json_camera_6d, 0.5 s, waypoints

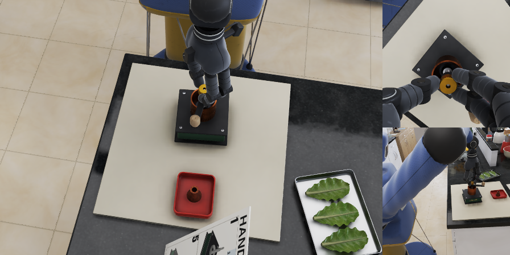R 28 -89 1180, -3 51 86, 54 73 -42, 16, tips 0 -20 177, 15 17 177, -15 19 178. Camera 1122, 2 -51 -86
{"arm": {"position": [0.028, -0.089, 1.180], "rotation": [0.841, -0.452, 0.297, 0.540, 0.730, -0.420], "gripper": 0.016, "thumb": [0.000, -0.020, 0.177], "index": [0.015, 0.017, 0.177], "middle": [-0.015, 0.019, 0.178]}}

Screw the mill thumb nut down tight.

{"arm": {"position": [0.026, -0.087, 1.179], "rotation": [0.128, -0.849, 0.513, 0.991, 0.122, -0.046], "gripper": 0.024, "thumb": [0.000, -0.026, 0.177], "index": [0.015, 0.022, 0.177], "middle": [-0.015, 0.022, 0.178]}}
